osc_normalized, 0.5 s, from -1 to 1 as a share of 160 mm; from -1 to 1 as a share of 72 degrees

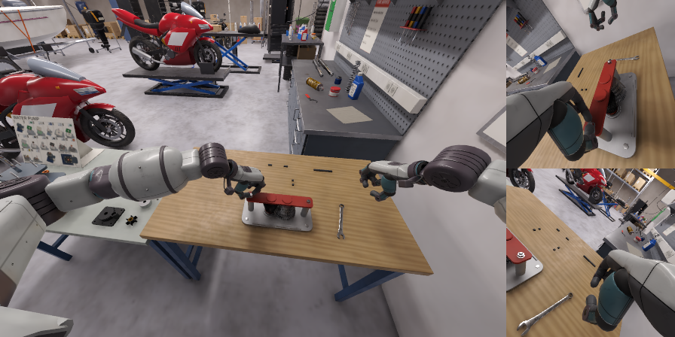R 593 -364 179, 0 -1 -100, 96 26 0, 8, tips 24 38 133, 26 78 135, 9 54 93. L 570 71 116, 1 1 -100, -62 78 0, 0, tips 24 -42 134, 27 -70 135, 9 -56 79. Base. Camera 157 10 670, 71 9 -70, 12 -99 0

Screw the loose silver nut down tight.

[0.000, 0.000, 0.000, 0.000, 0.000, 0.000, 0.85, 0.000, 0.000, 0.000, 0.000, 0.000, 0.000, 0.000, 0.000, 0.000, -0.008, -0.011, -0.004, 0.003, 0.002, -0.556, 1.00, 0.000, 0.000, 0.000, 0.000, 0.000, 0.000, 0.000, 0.000, 0.000, 0.000, 0.000, 0.000]
